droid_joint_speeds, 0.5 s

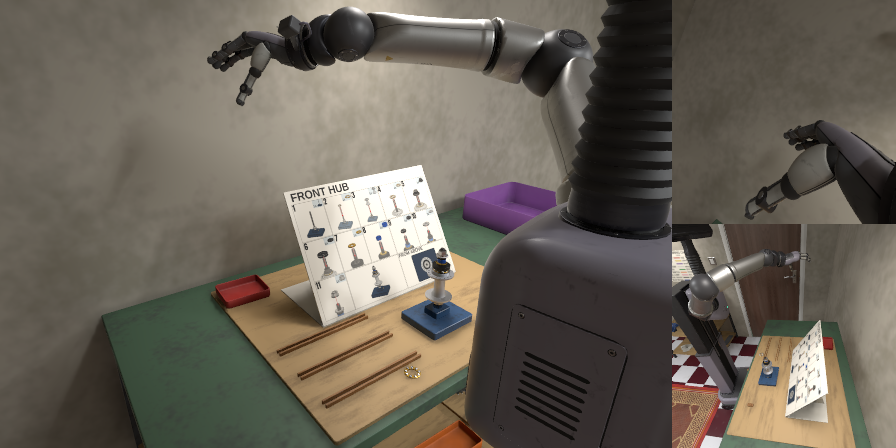R joints 141 40 62 97 71 30 -91, 598 -20 517, 50 55 -67, 83 -9 55, 81, tips 13 -10 103, 18 89 104, 3 90 105, -11 90 102. Torso joints 842. Base. Camera -15 343 549, 67 -65 -37, -70 -72 -1

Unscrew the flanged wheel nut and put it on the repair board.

[0.15, 0.59, -0.20, 0.06, -1.29, -1.29, 0.45, 0.00, 0.000, 0.000, 0.000, 0.000, 0.000, 0.000, 0.000, 0.000, 0.000, 0.000, 0.000, 0.000, 0.001, 0.000, 0.000, 0.000]
